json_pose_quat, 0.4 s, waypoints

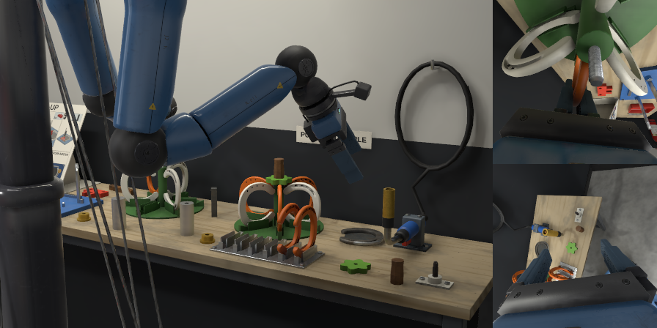R 419 -301 271, 55 -14 -83, -68 -66 -34, 94. L 499 572 105, 8 49 -87, -98 18 1, 13. Base. Camera -567 -1189 544, 62 76 -21, 77 -63 -1
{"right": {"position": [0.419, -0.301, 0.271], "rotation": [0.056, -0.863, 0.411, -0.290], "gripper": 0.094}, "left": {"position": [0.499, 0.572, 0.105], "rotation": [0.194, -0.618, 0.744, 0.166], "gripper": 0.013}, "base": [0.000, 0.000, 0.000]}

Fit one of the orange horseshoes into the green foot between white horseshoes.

{"left": {"position": [0.498, 0.570, 0.095], "rotation": [0.198, -0.619, 0.742, 0.162], "gripper": 0.000}}
